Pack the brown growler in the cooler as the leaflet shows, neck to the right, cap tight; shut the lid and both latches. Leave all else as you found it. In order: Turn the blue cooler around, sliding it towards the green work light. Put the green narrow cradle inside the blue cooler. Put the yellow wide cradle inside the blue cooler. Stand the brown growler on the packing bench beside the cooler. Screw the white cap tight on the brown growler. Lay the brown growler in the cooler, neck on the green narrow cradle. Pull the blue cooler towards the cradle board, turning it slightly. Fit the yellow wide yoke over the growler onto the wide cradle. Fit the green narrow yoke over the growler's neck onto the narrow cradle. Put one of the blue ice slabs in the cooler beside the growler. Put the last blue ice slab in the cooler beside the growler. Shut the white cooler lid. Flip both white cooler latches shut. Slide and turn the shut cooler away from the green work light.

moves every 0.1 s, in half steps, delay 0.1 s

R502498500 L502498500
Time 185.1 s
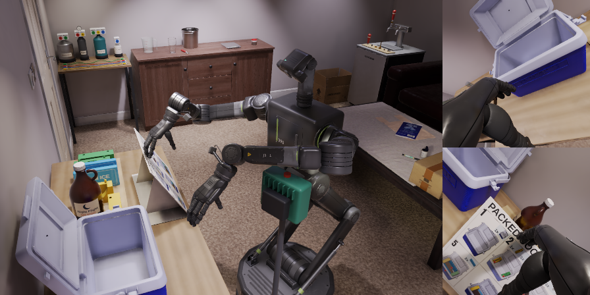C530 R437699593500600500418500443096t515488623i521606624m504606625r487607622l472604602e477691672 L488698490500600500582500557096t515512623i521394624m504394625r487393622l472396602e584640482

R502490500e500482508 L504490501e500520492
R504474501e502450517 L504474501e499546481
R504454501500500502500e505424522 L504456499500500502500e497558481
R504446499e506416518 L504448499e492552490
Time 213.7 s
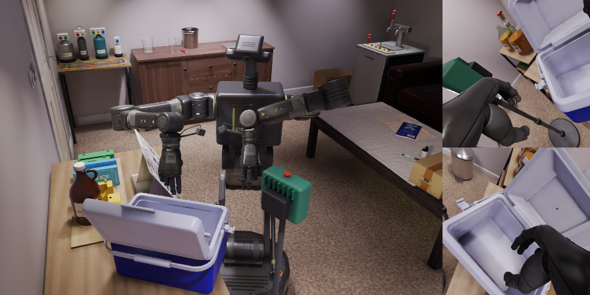C530 R460695515500596528501528404041t515519624i524575625m506575625r490541566l479539560e406656581 L522696522500600492501508600046t515484625i524423625m506423625r490460566l478461560e595619545

R496544501 L500532502
R501516502500500500500
hold
hold
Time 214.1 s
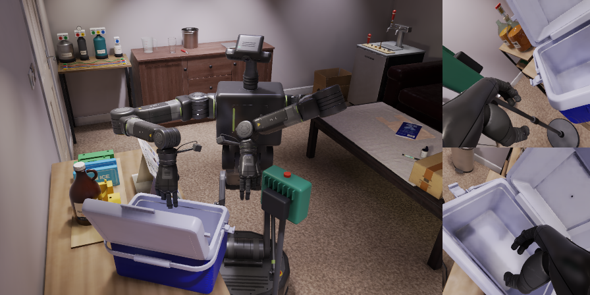C530 R459701515500596529501529404041t515519624i524575625m506575625r490541566l479539560e405657581 L521701522500600491500509600046t515484625i524423625m506423625r490460566l478461560e593621544

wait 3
R504496501 L504496501
hold
L503498503
L503498503
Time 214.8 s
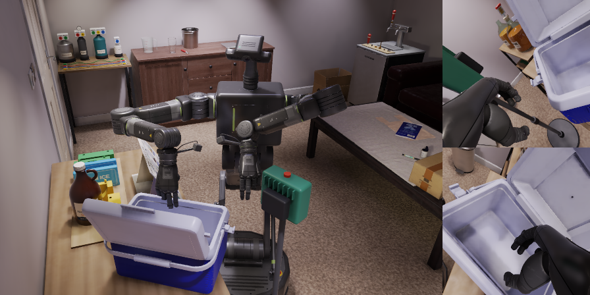C530 R459701515500596529501529404041t515519624i524575625m506575625r490541566l479539560e405657581 L522700522500600491500509600046t515484625i524423625m506423625r490460566l478461560e593621544

hold
hold
B501500495
B503500482
R502498500 B505499464
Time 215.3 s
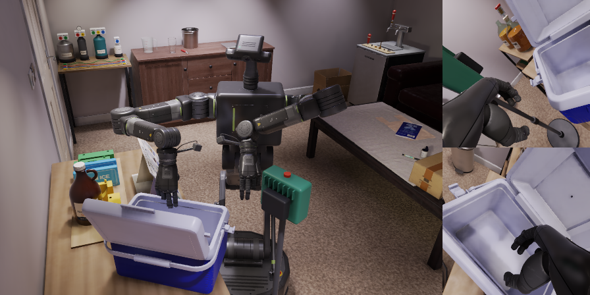C530 R457701516500596529499529404041t515519624i524575625m506575625r490541566l479539560e405657583 L520700522500600491501509600046t515484625i524423625m506423625r490460566l478461560e592621542

B508499448
B509499439
B510499437
B509498443
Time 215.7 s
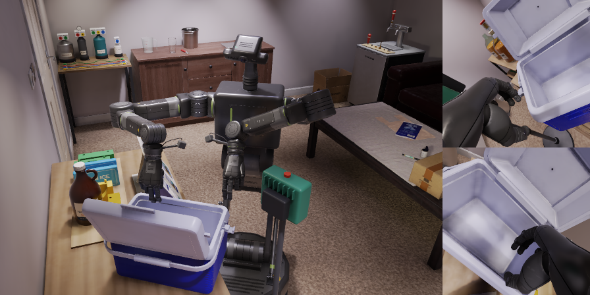C530 R440701526505596529483529406041t515519624i524575625m506575625r490541566l479539560e399657601 L502701522498600492518509598046t515484625i524423625m506423625r490460566l478461560e577621530

B507499457
B503499475
hold
hold
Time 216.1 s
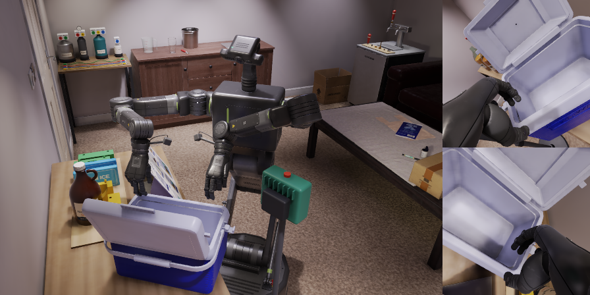C530 R431701532508596528476529407041t515519624i524575625m506575625r490541566l479539560e397657611 L493700523498600492526509596046t515484625i524423625m506423625r490460566l478461560e568621525

hold
hold
hold
hold
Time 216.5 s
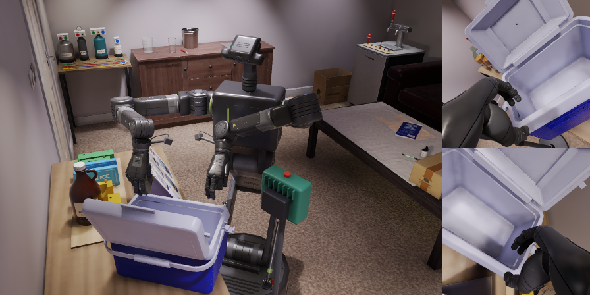C530 R432701532507596528476529407041t515519624i524575625m506575625r490541566l479539560e397657610 L494700523497600492526509596046t515484625i524423625m506423625r490460566l478461560e569621525

hold
hold
R505512505t500499500i500501500m500501500 L502514500t500498500
R506530510 L502532499t500499500i500501500m500501500
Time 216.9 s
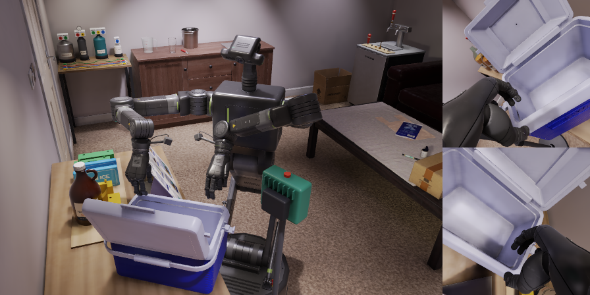C530 R432702532507596528476529407041t515519624i524575625m506575625r490541566l479539560e397657611 L494701523497600492526509596046t515484625i524423625m506423625r490460566l478461560e568621525

R507548514 L501550496500498500500
R506552516500498500500 L501554496
R506548516 L501552496e485542486
R505540514 L502544499e494550482
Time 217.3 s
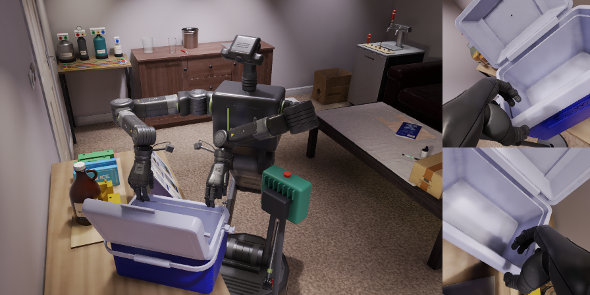C530 R432712535507596528476529407043t515518624i524576625m506576625r490541566l479539560e396661613 L493712522498600492525508596044t515483625i524424625m506424625r490460566l478461560e565629522

R506532510 L502534499e495542486
R506524508 L502524499e494530492
R504512507 L502512499
hold
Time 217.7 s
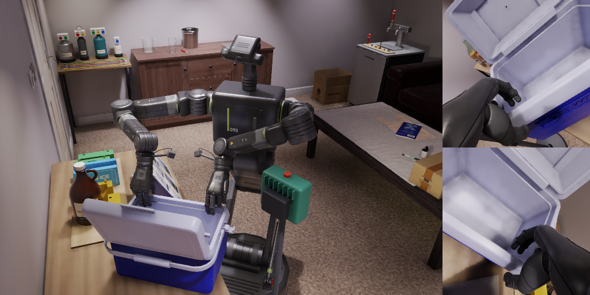C530 R433718536507596528476529407043t515518624i524576625m506576625r490541566l479539560e396663615 L493718521498600492525509596044t515483625i524424625m506424625r490460566l478461560e565635520

hold
hold
Rt500502500i500498500m500497500 Lt500497500i500503500m500503500
Rt500508500i500492500m500491500 Lt500491500i500508500m500508500
Rt500511500i500488500m500488500 Lt500488500i500512500m500512500
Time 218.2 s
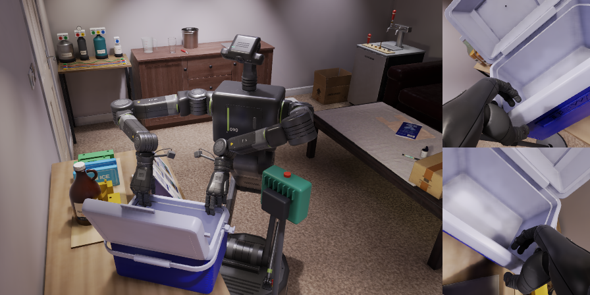C530 R433718537507596528476529407038t515520624i524574625m506573626r490541566l479539560e396663615 L493718521498600492525509596038t515480625i524427625m506427625r490460566l478461560e565635520

Rt500511500i500488500m500488500 Lt500488500i500512500m500512500
Rt500509500i500495500m500494500 Lt500498499i500502499m500501499
Rt500502500i500495500m500496500 Lt501490497i499503499m500503498r500499498l501500498
Rt500502499i500498499m500496498 Lt502481493i499506497m500506496r500500497l501500497
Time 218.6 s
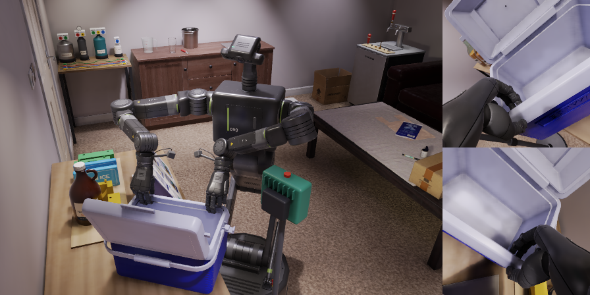C530 R433718537507596528476529407018t515530624i524564626m506563626r490541566l479539560e396663615 L493718521498600492525509596021t515472624i524436625m506435624r490460566l478461559e565635520

Rt501512496i499493498m500491496r500500498l500500498 Lt502474491i498511497m500511496r500500497
Rt502522492i498489496m499488494r500500497l501500497 L502498500i499509497r500500497l501500497
R502498500t502522492m499488495 Lt503476491i499511497m499510497r500500497
Rt502522492i498489497m499488495r500500497l501501497 Lt503476491i499512496m499511496r500500497l501499498
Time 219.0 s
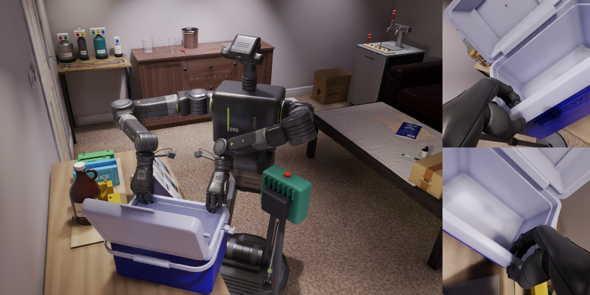C530 R433718537507596528477529407015t515531624i523561625m506561625r490541563l479539557e396663615 L493718521498600492525509596015t515468623i523438624m506438624r490460562l479461556e565635520

Rr500500497 Lt503476491r500500497l500500498
Ri499490497l500500498 Ll500500498
R500498494500498500500t502520494i499491497m500489496r500500497l500500498 L502498500500496500500t503476491r500499497l500500498
R498498485500494500500t502518494i499492497m500490496l500500498 L502498500500492500500t503477492i498511497m500510496l500499498
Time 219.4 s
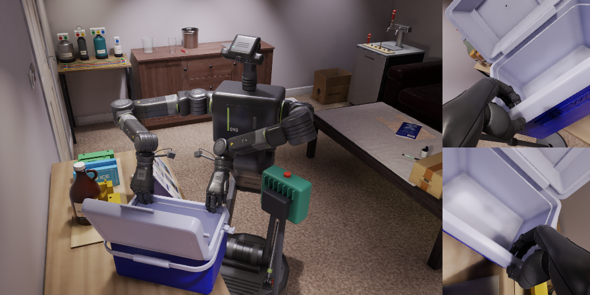C530 R433718536507596528477529407015t515530624i524561625m506561625r491541560l479540554e396663615 L493718521498600492524509597015t515468623i524438624m506438624r491460559l479460553e564635520

R495498470500486500500t501517494m500492496r499501497l500501498 L500500500500486500500t503478492
R493498455500480500500t501517495i499495499m500494498l500501498 L500500500500480500500t502480493i498510497r499499499l500499499
R492498442500476502500t501516495i500498499m500497499 L500500500500476500500t502482494m499510496r499499499l500499499
R493498436500474502500t501518495i500499500m500499500r500501499l500501499 L500500500500474500500t502484495
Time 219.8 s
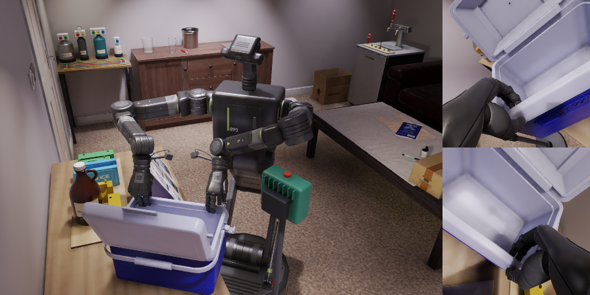C530 R431718530504595529488530405015t515526625i523558624m506557624r490541557l478541552e398663609 L492718521499600491512509599015t515467623i523437625m506436625r490459557l479459552e561636521

R496498435500474500500t501518495r500501499l500501499 L500500502500474500500t502485495i499510497r500499499l500499499
R496498435498474500500t501518495 L500500502500474500500t502486495m500510496
R498498435498474500500r500501499 L496500501502474499500i499509497r500499499e468502511
R499498436498474501500t501517496e524500446 L494500499502474499500
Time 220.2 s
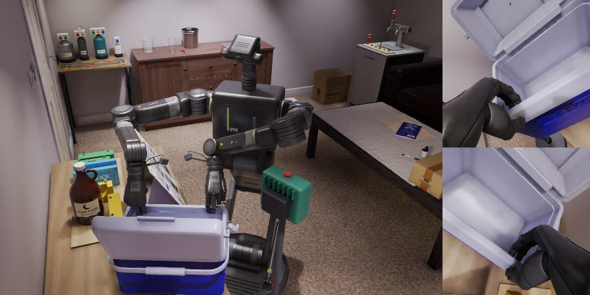C530 R429718517498595530506530405016t515526625i523558624m506557624r490542556l478542551e401664599 L491718520500600491494509599015t515467623i524437625m507436625r490458556l478458551e555638522

R500498434498474501500m501500500e526496445 L492500498500474500500
R503496431498474500500i500500499m500501500 L493500496500474500500e479528501
R505498431498474500500 L491500496500474500500e480546497
R507498432498474500500t501517495i500501500m499497498 L491500494502474500500t503485495i498511496m499512495e482552498
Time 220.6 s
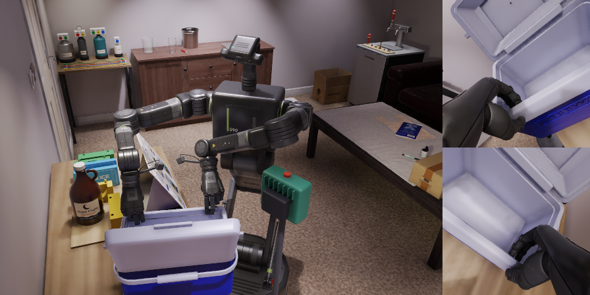C530 R428718505493595529523530407016t515527625i523558624m506558624r490543556l478542551e407664588 L489718518502600491476509597015t515467623i524437625m507436625r490457556l478458551e551642523

R508498434498474501500t502518495 L489500493500476500500e479548501
R507498438498476501500t502519494i500499500m500495498 L489500493500478500500t503484495e479546503
R508496451498482500500t502523493i499495499m500498500 L491500496500482500500e483538504
R509498465498488500500t502522493m500497499 L496500499500488500500e487532503
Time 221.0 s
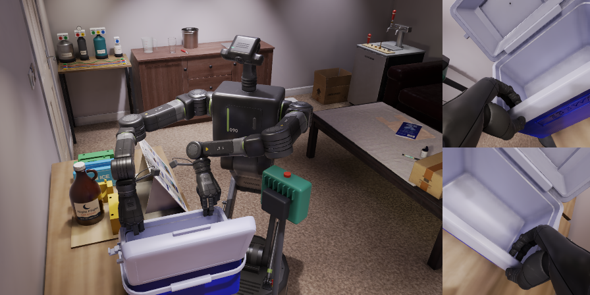C530 R428718493489595528537530412016t515527624i523558624m506557624r490543556l478542551e415664577 L486718516503600492461509592015t516467623i524437625m507437625r490457556l478458551e548651523

R509498482t502520494 L500500502500494500500
hold
R507498498t501519494i500497499m500497499
R506498500500498500500
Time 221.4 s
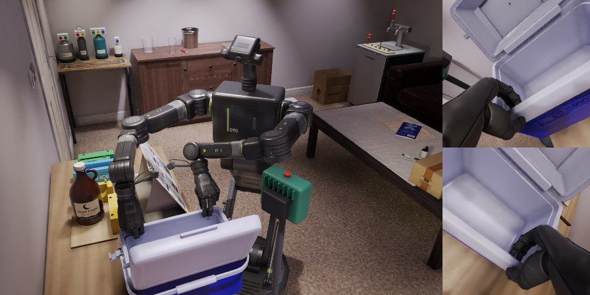C530 R429718491488596527539529413015t515527624i523558624m506558624r490543556l478542551e417664575 L486718516503600492459509591015t516467624i524437625m507437625r490457556l478458551e547653523

Rt502518495
Rt502517495
hold
Rt501509498i500498499m500498499 Lt501492498i499505499m499506498
Rt499500500i500499500m500499500 Lt501500500i500501500m500501500
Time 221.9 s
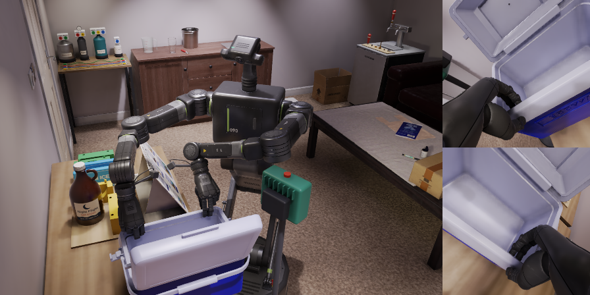C530 R429718490488596526540529413016t515527624i524559625m506558624r490543556l478542551e417664575 L486718516504600492459509591016t516467624i524437626m507436625r490457556l478458551e547653523

Rt500499500i500501500m500501500 Lt500501500i500499500m500499500
Rt500499500i500502500m500502500 Lt500502500i500499500m500499500
Rt500499500i500503500m500503500 Lt500502500i500498500m500498500
R501498502t500498500i500503500m500503500 Lt500503500i500498500m500498500
Rt501492500i500510501m500511501r500499504l501498502 Lt500509500i500492499m500492499r500500503l500501503
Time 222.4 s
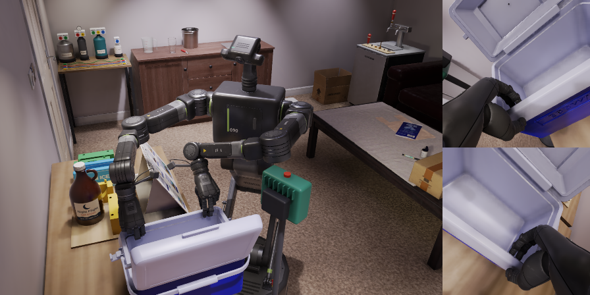C530 R429718490488596527540529413021t514525624i524562625m506561624r490543556l478542551e417664575 L486718516504600492459509591022t515470624i524434626m507433626r490457556l478458551e547653523

Ri500511501m500512501l500499503 Lt500510500i499490499m500490499r500501503
Rt500496500i500510501m500510501r500498507l501498506 Li500493500m500493500r500502507l501502506
Rt500499500i500505500l500500504 Lm499498500r500501504l500501503
Rm500502500r500500503l500500502 Lt500502501r500500504l500500503
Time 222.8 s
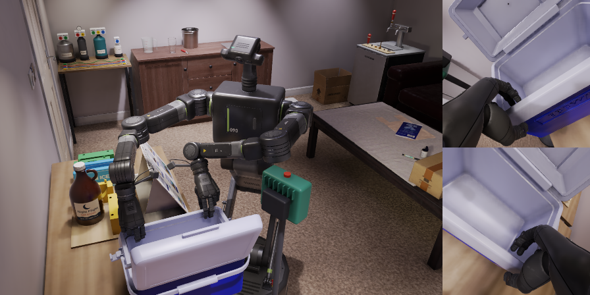C530 R429718491488596527539529413039t515519625i524574626m506573625r490541563l479540556e417664575 L486718516504600492459509591040t515479624i524425625m507424625r490459562l478460556e547653523

Rr500500502l500500502 Li500501500m500501500r500500502l500500502
R502490499r500500502 L504492501r500500502
R505476495 L503482503r500500502e500500500
R508456492r500500502l500500501 L501468504r500500502l501500501e504494499
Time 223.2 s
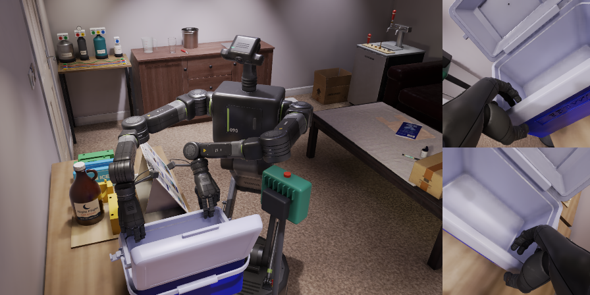C530 R429716490488596527539529413040t515519625i524574625m506574625r490541565l478540558e418664574 L486717516504600492459509591040t515481625i524426625m507425625r490459564l478460558e547653523

R511434488 L501458504e502486500
R510410484 L501440504r500501501
R511384482l501499501 L500418506l500501501
R510380486 L500408506
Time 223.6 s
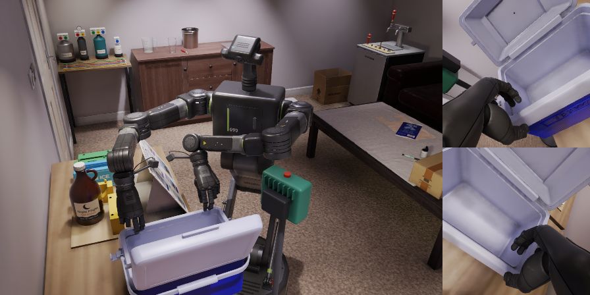C530 R430700487488596527539529413040t515519625i524574625m506574625r490541566l478540559e422655570 L485705517504600492459509591040t515481625i524426625m507425625r490460566l479460559e548648523

R507392496 L500418506
R504428501 L501444504
R501464502 L501472502
hold
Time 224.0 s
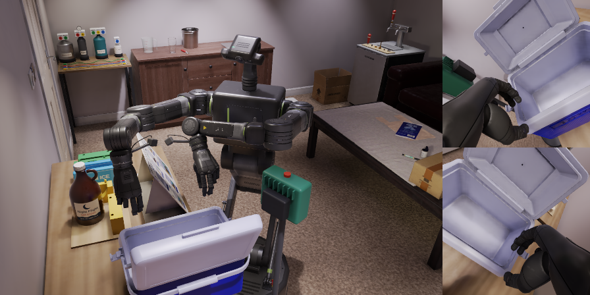C530 R431684486488596527540529413040t515519625i524574625m506574625r490541566l479539560e426648568 L485693518503600492459509591040t515481625i524426625m507425625r490460566l478461559e548642524

hold
hold
hold
hold
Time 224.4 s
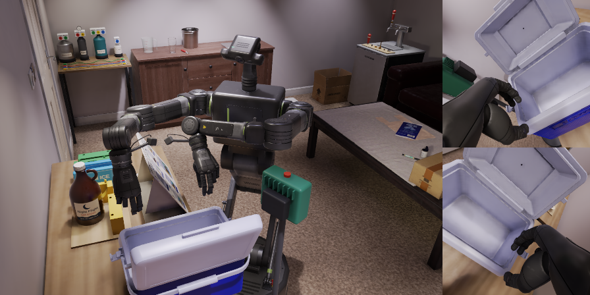C530 R431684486488596527540529413040t515519625i524574625m506574625r490541566l479539560e426648568 L485693518504600492459509591040t515481625i524426625m507425625r490460566l478461559e549642524

R503496503 L503498503
L503498503
R503498503
R503498503
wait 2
B498499500
B494495499
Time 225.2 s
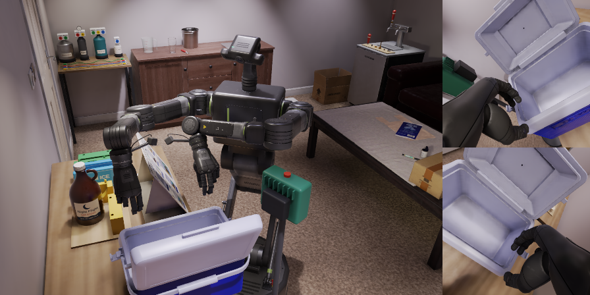C530 R431684486488596527540529413040t515519625i524574625m506574625r490541566l479539560e425648568 L485693518504600492459509591040t515481625i524426625m507425625r490460566l478461559e549642524

B488489497
B481483495
B474477493
B467471492
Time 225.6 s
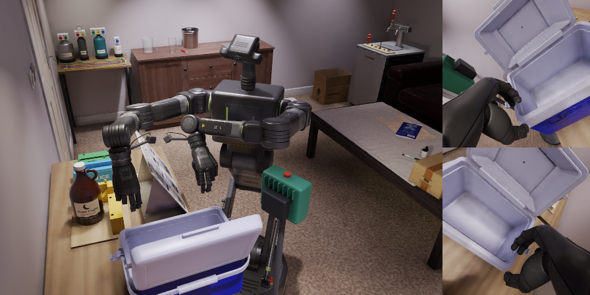C530 R427684493488595527539530413040t515519625i524574625m506574625r490541566l479539560e420648579 L482693525503600492460509591040t515481625i524426625m507425625r490460566l478461559e544642533

B462467491
R501498504 B457463489
B454460488
B450456487
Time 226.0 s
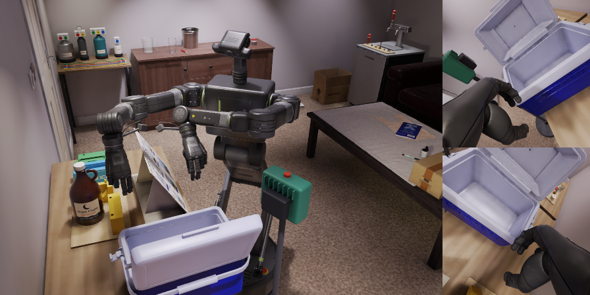C530 R415684517489596527536529412040t515519625i524574625m506574625r490541566l479539560e410648603 L470693547503600492463509592040t515481625i524426625m507425625r490460566l478461559e532642553

B448454487
B446453487
B444452486
B444452486
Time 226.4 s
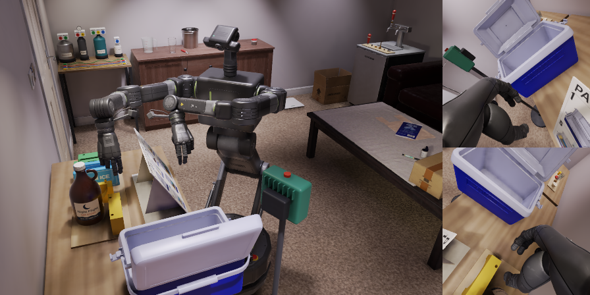C530 R400684548490596528533529410040t515519625i524574625m506574625r490541566l479539560e399648635 L456693576503600491466509594040t515481625i524426625m507425625r490460566l478461559e518642581

B445452486
B446453487
B448455487
B452459488
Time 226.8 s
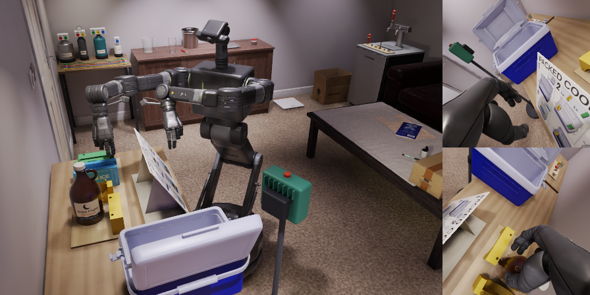C530 R386684581491596528529529409040t515519625i524574625m506574625r490541566l479539560e389648667 L443693607503600491470509595040t515481625i524426625m507425625r490460566l478461559e506642609

B457462489
B462466491
B466471492
B472476493
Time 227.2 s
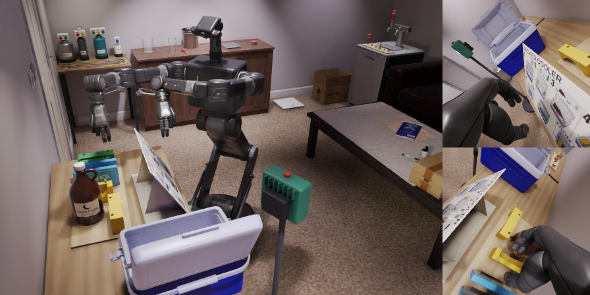C530 R376684607492596528526529408040t515519625i524574625m506574625r490541566l479539560e382648691 L434693631502600491473509596040t515481625i524426625m507425625r490460566l478461559e497642629

B479481494
B485487496
B492493498
hold
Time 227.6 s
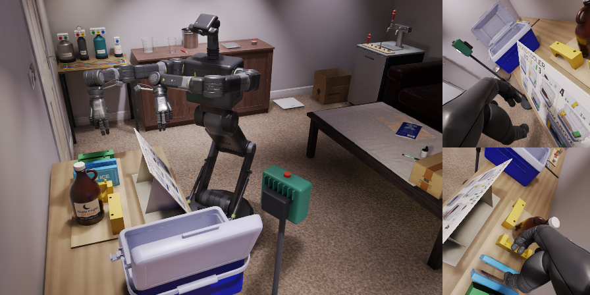C530 R371684620492596528525529408040t515519625i524574625m506574625r490541566l479539560e379648701 L430693643502600491474509596040t515481625i524426625m507425625r490460566l478461559e494642638

hold
hold
hold
hold
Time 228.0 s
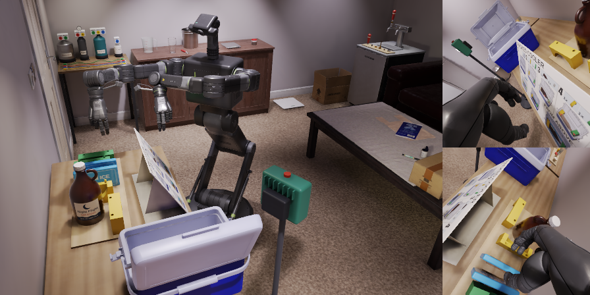C530 R372684619492596529525530408040t515519625i524574625m506574625r490541566l479539560e379648701 L430693642502600492474509596040t515481625i524426625m507425625r490460566l478461559e493642638

R484518523494498499500t500503500i500497500m500498500 L503496505
R464546538486498497500t500506500i500495500m500495500
R440572557484498496500
R430582565483496496500t500504500m500498500r500500499
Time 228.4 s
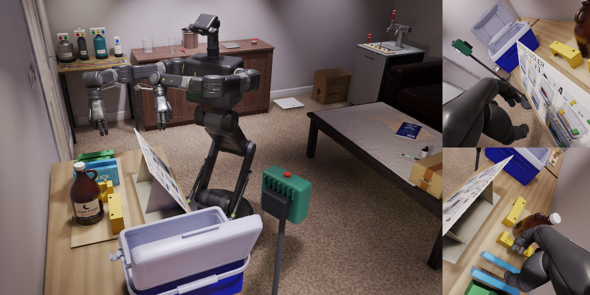C530 R366690624493597523526524406033t515522625i524571625m506571625r490541566l479539560e370655712 L430693642502600491474509596040t515481625i524426625m507425625r490460566l478461559e493642638

R425590570483496494500t501510498i499495499m500496499r500500497l500500498
R426590572483496494500t500501500i500499500m500499500r500499500l500501500e461554589
R426590572485496494500r500500501l500500501
R427586570484496496500l500500501
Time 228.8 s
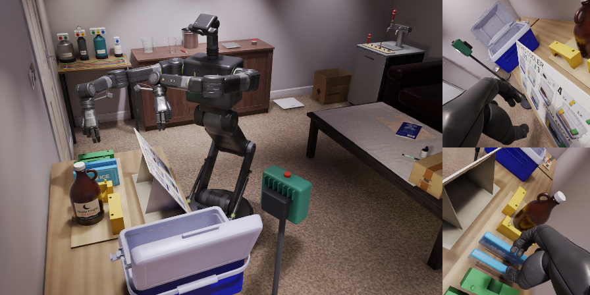C530 R349711639497599510530510405025t515527624i523568625m506568625r490540566l479539559e362666731 L430693642502600491474509596040t515481625i524426625m507425625r490460566l478461559e494642638

R435578562483498496500t500498500i500501500
R449560549484498496500
R472534528490498498500t500499500
R493510511
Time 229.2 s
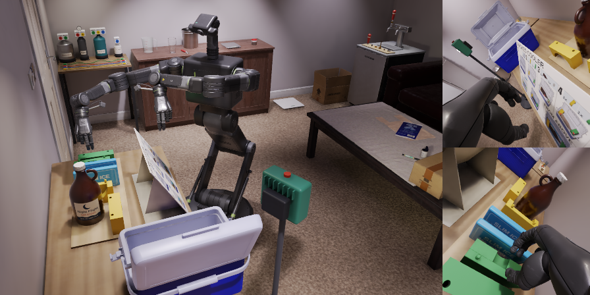C530 R338724649500600500532500405028t515525624i523569625m506568625r490540566l479539560e360674741 L430693642502600491474509596040t515481625i524426625m507425625r490460566l478461559e494642638

hold
hold
hold
hold
